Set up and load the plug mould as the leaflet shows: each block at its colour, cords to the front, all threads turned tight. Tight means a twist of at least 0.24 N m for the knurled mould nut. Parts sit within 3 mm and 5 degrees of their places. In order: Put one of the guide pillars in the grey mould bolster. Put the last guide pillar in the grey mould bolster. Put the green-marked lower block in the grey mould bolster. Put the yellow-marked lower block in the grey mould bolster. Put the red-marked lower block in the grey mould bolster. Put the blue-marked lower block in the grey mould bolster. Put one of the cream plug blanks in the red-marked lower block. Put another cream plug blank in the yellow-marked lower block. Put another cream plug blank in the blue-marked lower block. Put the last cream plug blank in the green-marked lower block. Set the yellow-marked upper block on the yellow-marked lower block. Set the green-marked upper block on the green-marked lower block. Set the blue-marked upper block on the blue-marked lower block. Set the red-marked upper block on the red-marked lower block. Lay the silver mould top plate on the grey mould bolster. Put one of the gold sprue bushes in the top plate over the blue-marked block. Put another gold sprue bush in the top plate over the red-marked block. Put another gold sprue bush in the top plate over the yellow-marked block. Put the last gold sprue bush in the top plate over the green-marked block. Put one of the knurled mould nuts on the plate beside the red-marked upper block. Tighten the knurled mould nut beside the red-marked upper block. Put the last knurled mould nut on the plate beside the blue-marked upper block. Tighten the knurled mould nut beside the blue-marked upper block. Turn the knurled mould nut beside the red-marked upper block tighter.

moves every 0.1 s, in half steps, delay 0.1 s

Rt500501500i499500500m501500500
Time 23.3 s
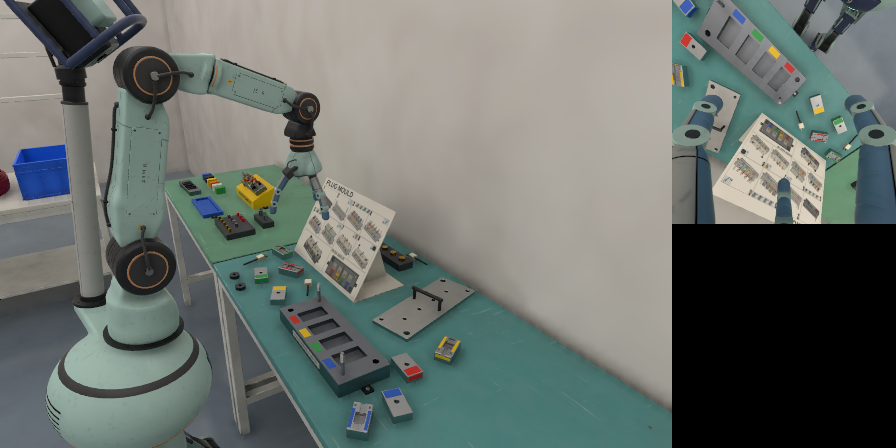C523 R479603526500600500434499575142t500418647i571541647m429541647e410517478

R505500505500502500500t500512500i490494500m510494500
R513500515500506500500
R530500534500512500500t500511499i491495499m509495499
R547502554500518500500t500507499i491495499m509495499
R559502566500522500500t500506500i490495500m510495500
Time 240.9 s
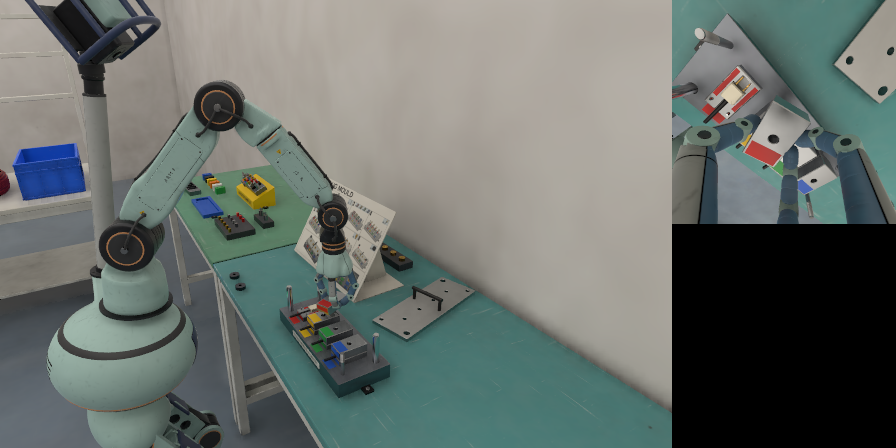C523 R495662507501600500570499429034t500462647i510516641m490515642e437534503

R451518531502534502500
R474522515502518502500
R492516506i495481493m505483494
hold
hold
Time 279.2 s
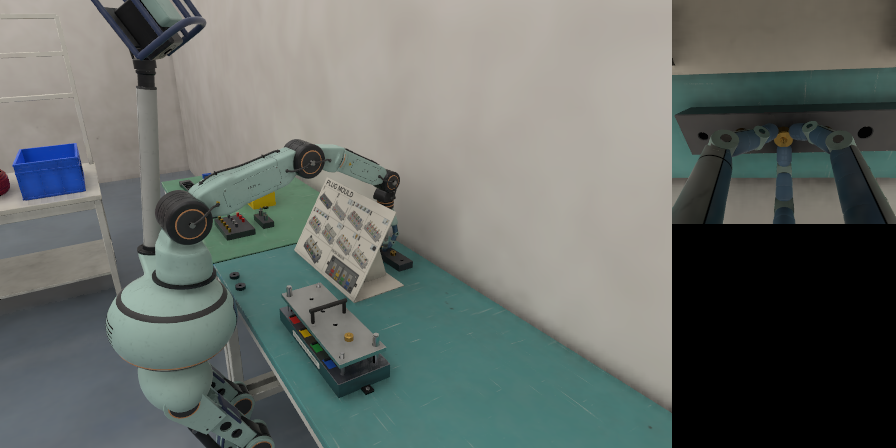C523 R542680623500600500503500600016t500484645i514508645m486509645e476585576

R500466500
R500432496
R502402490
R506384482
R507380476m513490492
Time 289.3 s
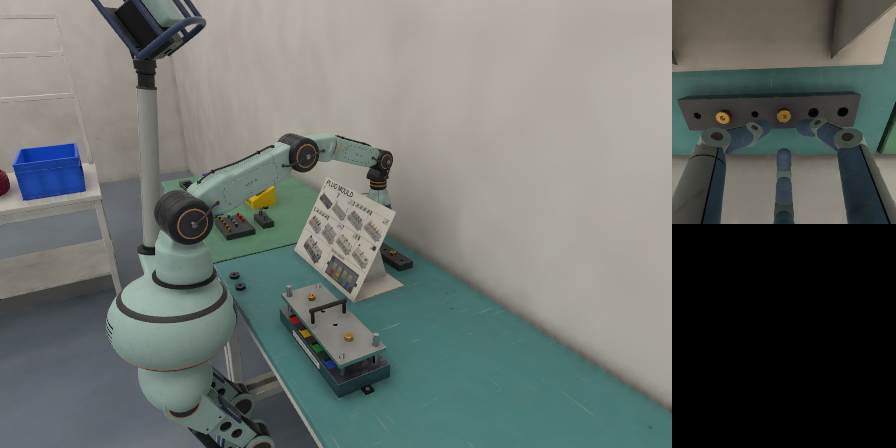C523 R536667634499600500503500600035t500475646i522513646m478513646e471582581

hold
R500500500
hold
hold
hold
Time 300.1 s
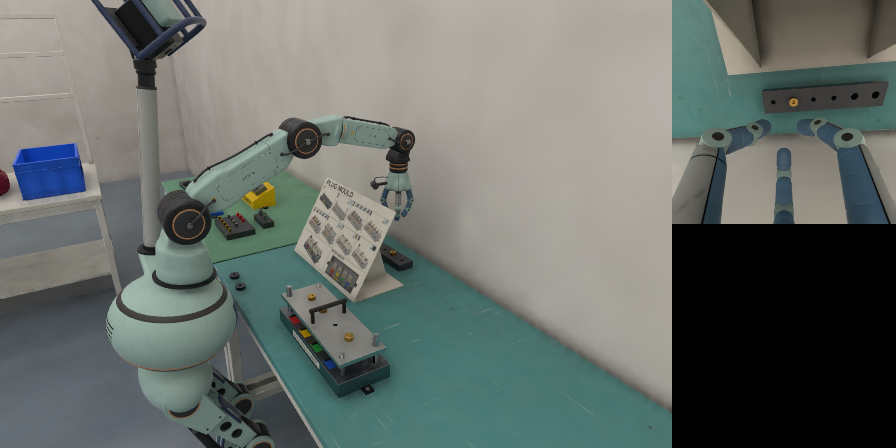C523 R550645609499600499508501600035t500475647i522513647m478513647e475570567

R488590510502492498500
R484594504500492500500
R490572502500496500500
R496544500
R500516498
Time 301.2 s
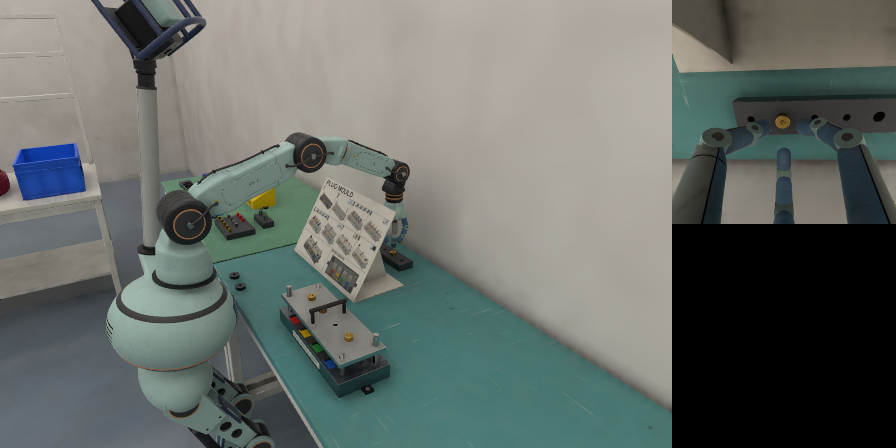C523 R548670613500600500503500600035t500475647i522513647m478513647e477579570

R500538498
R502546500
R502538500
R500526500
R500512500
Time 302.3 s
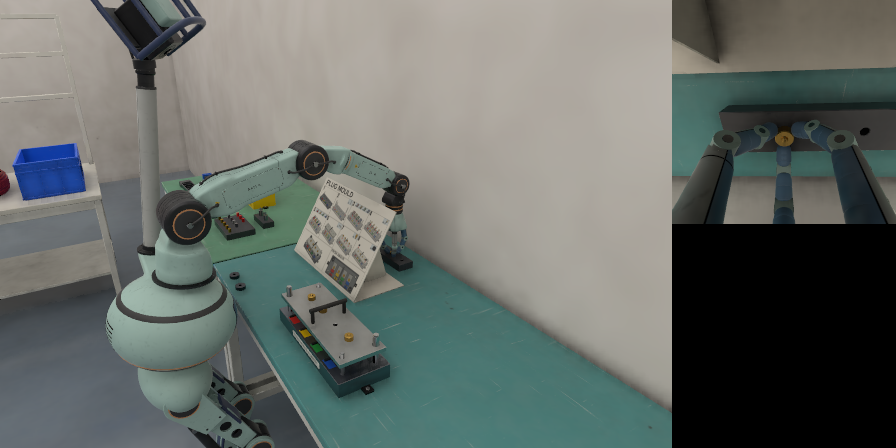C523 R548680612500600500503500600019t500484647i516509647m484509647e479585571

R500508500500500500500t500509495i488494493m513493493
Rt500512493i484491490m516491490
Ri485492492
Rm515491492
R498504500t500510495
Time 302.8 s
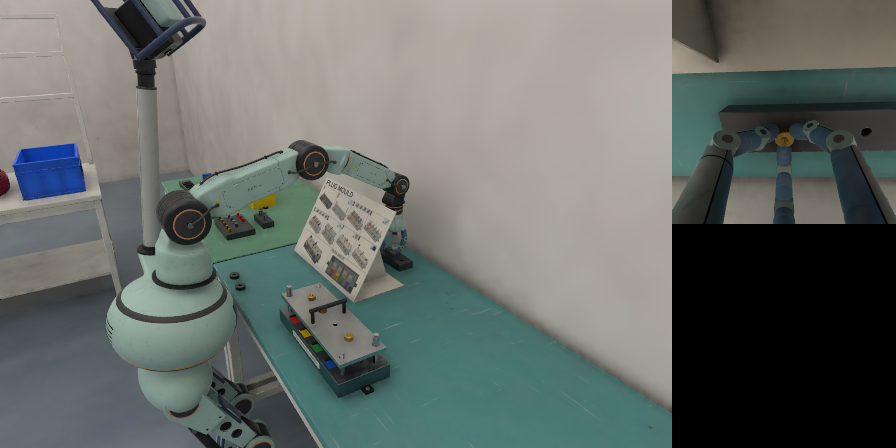C523 R548680612500600500503500600016t500485645i514508645m486508646e479585571

Rm514491492
hold
R498494500
R498478500
R504448496
R510418488
R517398476
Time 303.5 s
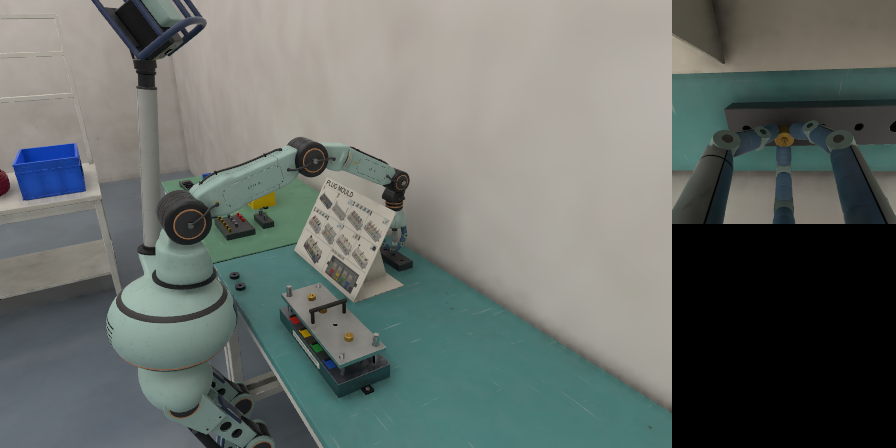C523 R548675612500600500503500600016t500485645i514508646m485508646e478581570

R529390459
R532390445
R530392437
R518400423
R497418408
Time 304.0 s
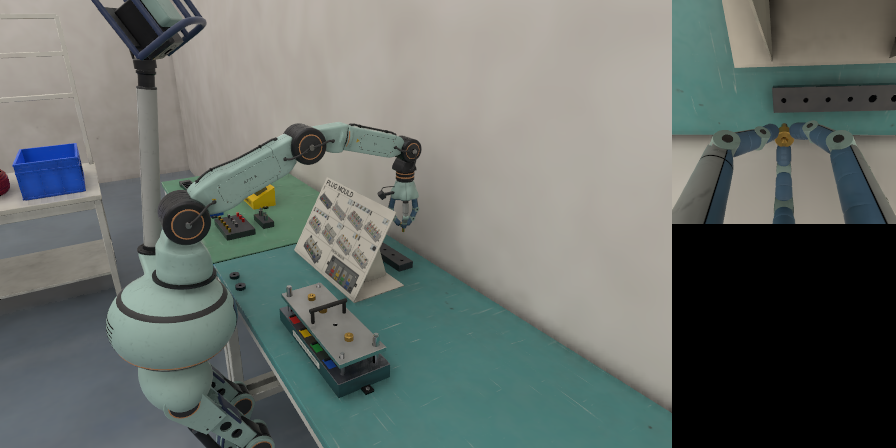C523 R556645600500600501503499600016t500485645i514508646m485508646e478570562

R483424394
R479426391
R479432393498498500500
R477438395498496502500
R467458393498494502500
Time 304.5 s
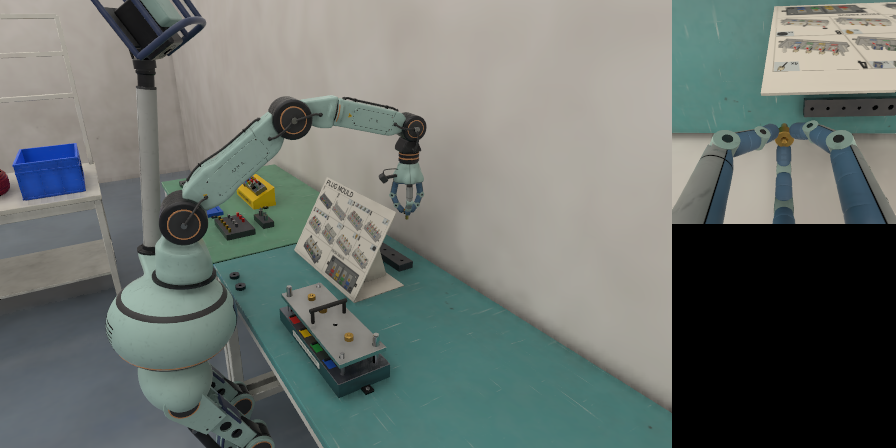C523 R552624572501600501502499600016t500485645i514508646m485508646e469549547

R451490391498488502500
R441510390500482500500
R437518388500482500500
R435520388498482502500
R435522390498482502500
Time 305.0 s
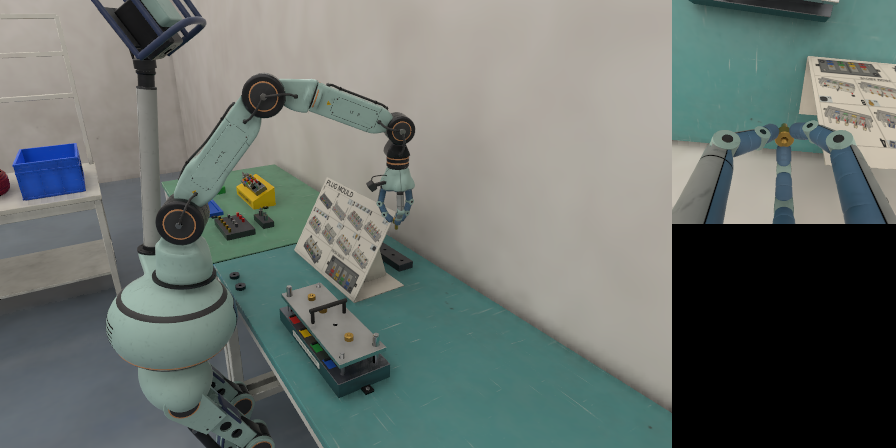C523 R539621542501600501490499600016t500485645i514508646m485508646e456533534

R433530394498480502500
R431542402498480502500
R427556410498480500500i485494492m514491492
R426564418498482500500
R424568418498482502500
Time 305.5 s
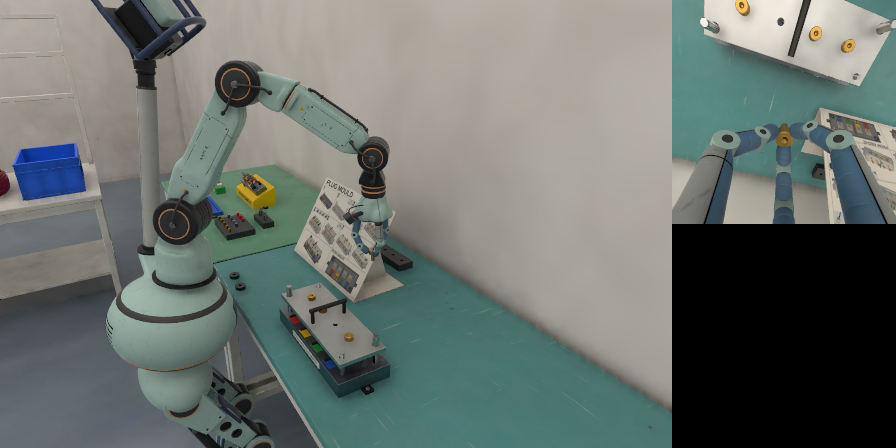C523 R518634511500600501470499595016t500485645i514508646m485508646e444526524

R426568420498480502500
R428568424498480500500
R434568430498482500500
R450562445498488500500
R475548473498494500500
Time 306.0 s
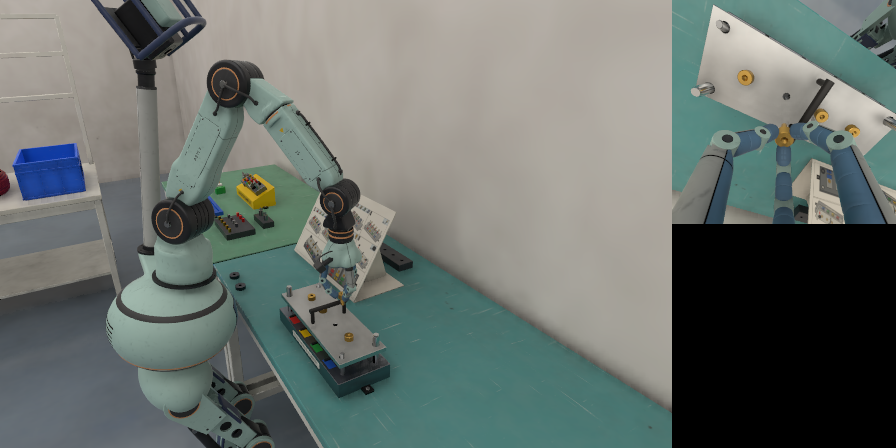C523 R500651492500600501455499589016t500485645i514508645m485508646e445526517

R492530492
R498514500
R500502500
hold
hold
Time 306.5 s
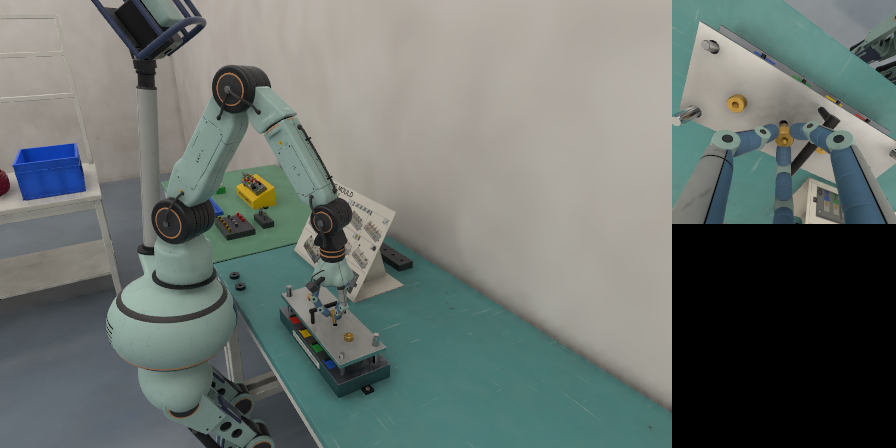C523 R497658488500600500453500588016t500485645i514508645m485508646e448528515

hold
R502500500
R502502500
R502506500
R502508500
R500510500
R500510500
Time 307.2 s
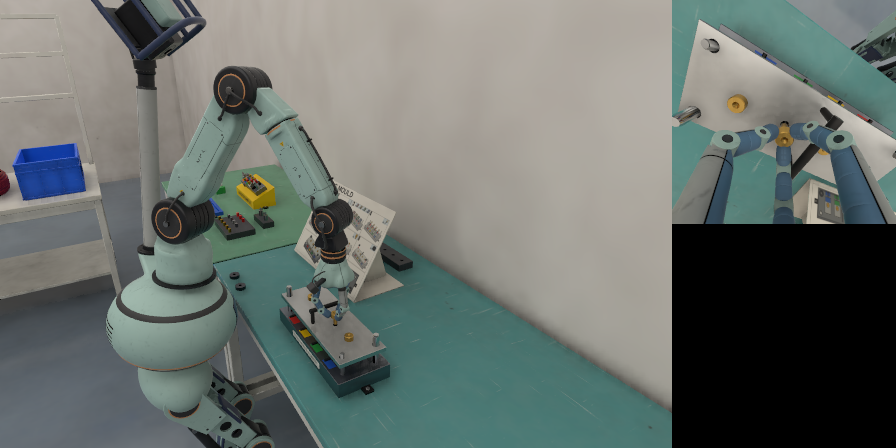C523 R497659488500600500453500588016t500485645i514508645m485508646e449529514

R500508500
R500508500
R498510500
R500510500
R500510500i486492492
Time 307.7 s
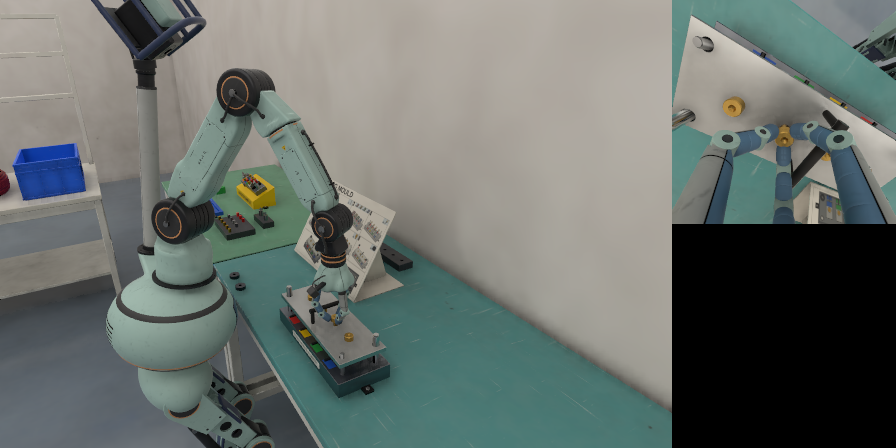C523 R497662488500600500453500588016t500485645i514508645m485508646e451530514

R500510500
R500508500
R500508500
R500508500
hold
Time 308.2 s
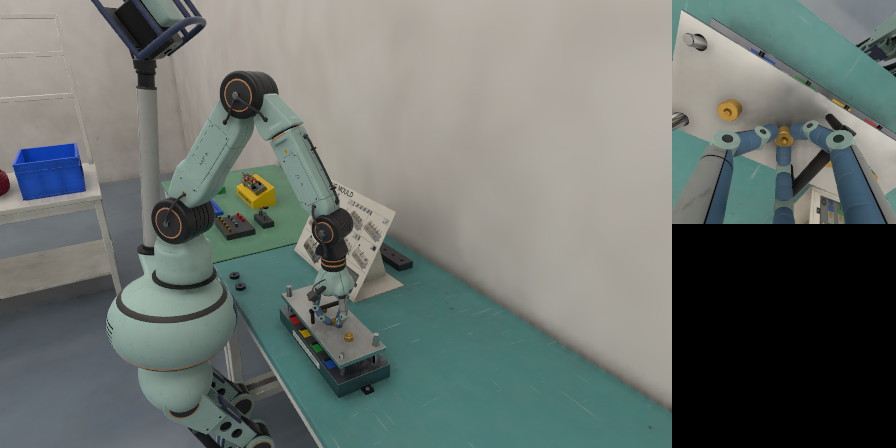C523 R497665488500600500453500588016t500485645i514508645m485508646e453531513

R500500500
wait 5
Rt500507497i490496495m510494495
Rt500502499i498499499m502498499
Rt500498500i501501500m499501500
Rt500496500i503502500m497502500
hold
hold
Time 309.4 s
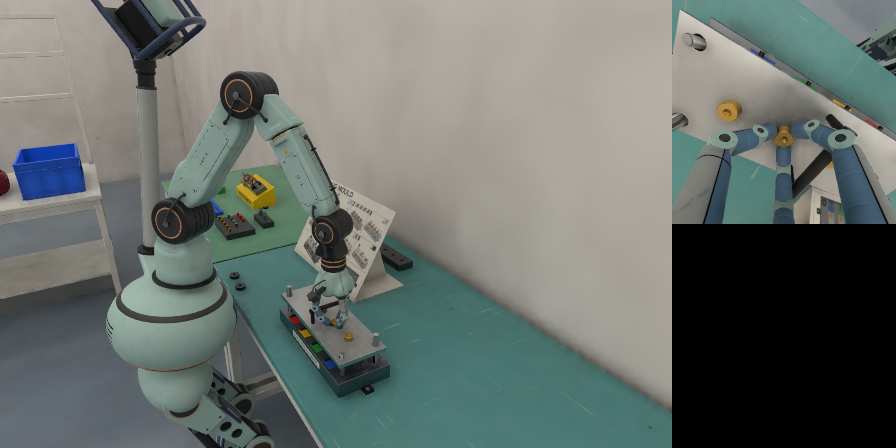C523 R497665488500600500453500588021t500481646i517508646m484509646e453531513

hold
Ri501501500m498502500
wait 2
R498482502m498502501
R498462502t500493500i507505501m493506501
R498444502t500489501i510507501m489507501
R500436504t500490501m492505501
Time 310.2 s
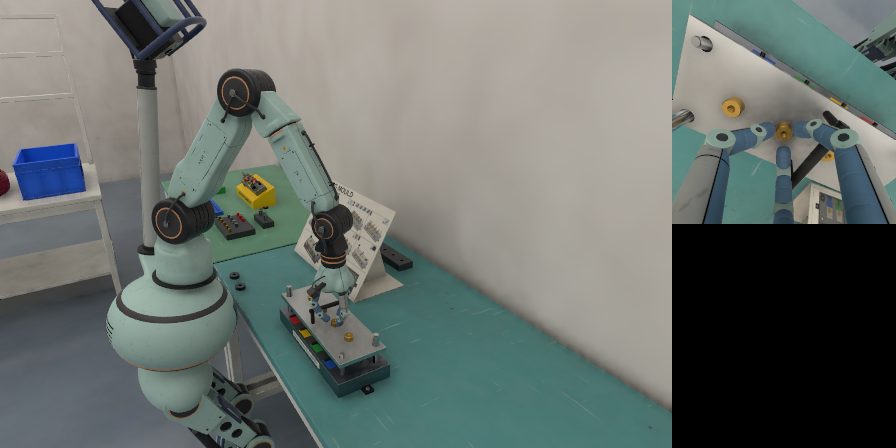C523 R497661488500600500453500588027t500479646i519510646m480511646e450529514

R499448528500496500500t500494501
R494470558500494500500t500497500
R491488592500492500500
R487498618500488500500
R486504628500486502500
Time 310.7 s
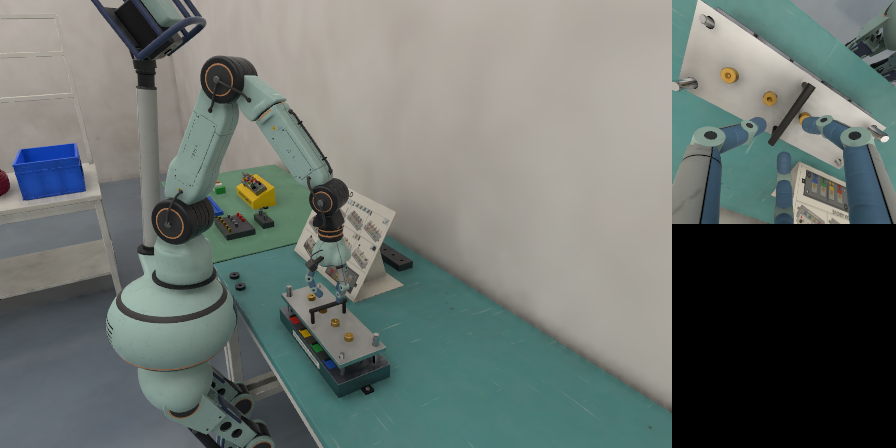C523 R496650500501600499449501586047t500468647i528516646m473516647e440523522

R486506630502488502500
R488506630502488500500
R486506632502486500500
R480504633502486500500
R472504631502488500500
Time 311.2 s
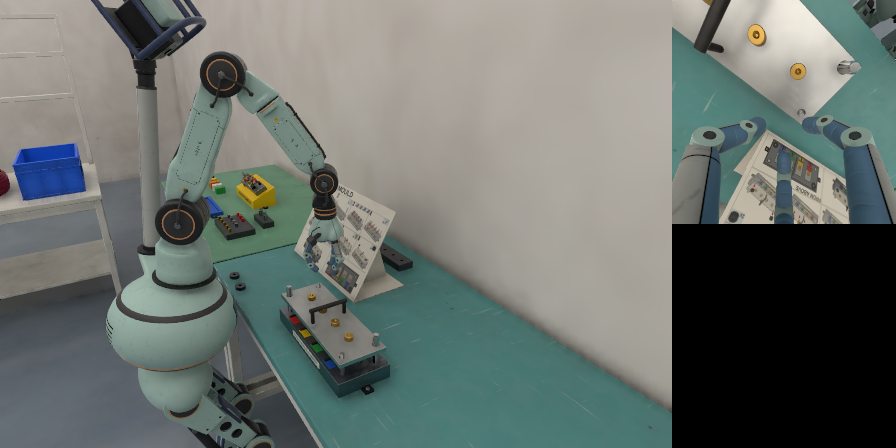C523 R492651536500600498439502579047t500468646i528516646m473516647e435522533

R464506627504488502500
R455506623504486502500
R445506620502486500500
R435506618502486500500
R427506614502486502500
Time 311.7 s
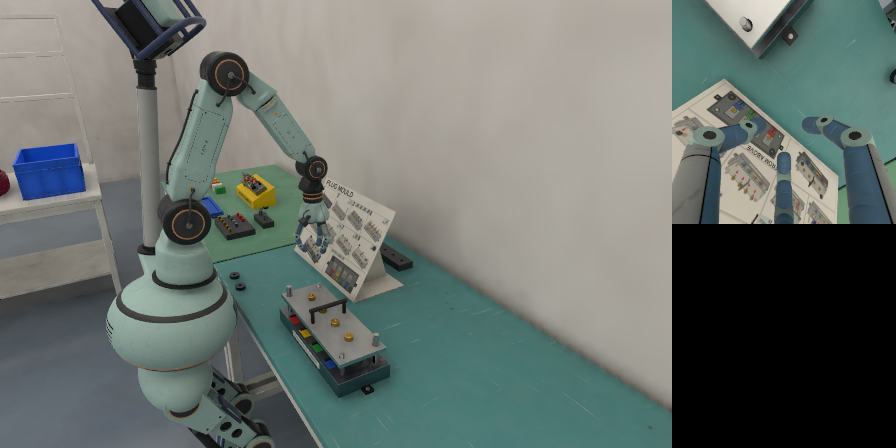C523 R481652570501600498429502571047t500468646i528516646m473516647e432522543

R425506608504488502500
R421506608504488502500
R421504606502486502500
R419506608502486502500
R421506606502488502500
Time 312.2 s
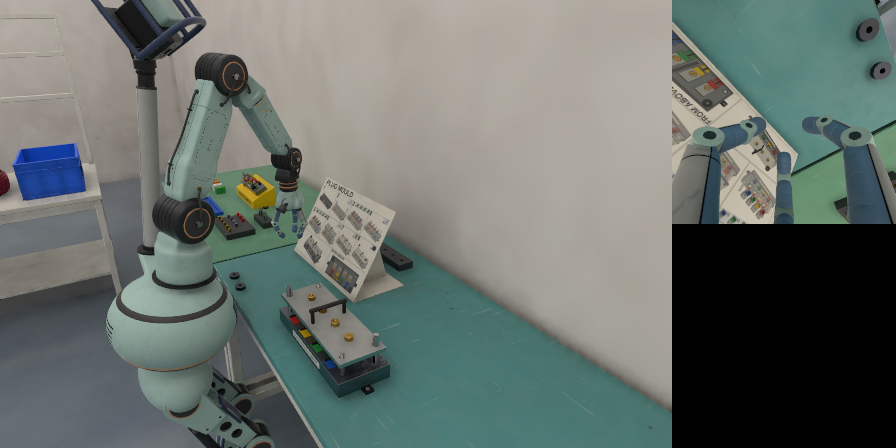C523 R460653600501600498421502561047t500468646i528516646m473516647e428524554

R427510600502488502500
R434518590502488502500
R454526561
R477528531502496502500
R492518512
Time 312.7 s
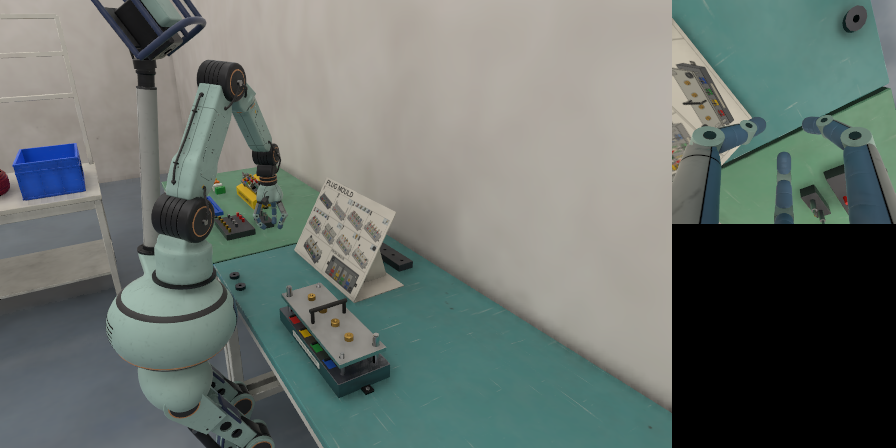C523 R441657624501600498415502553047t500468646i528516646m473516647e425529569

hold
R500502500
hold
B499500500
B493497500
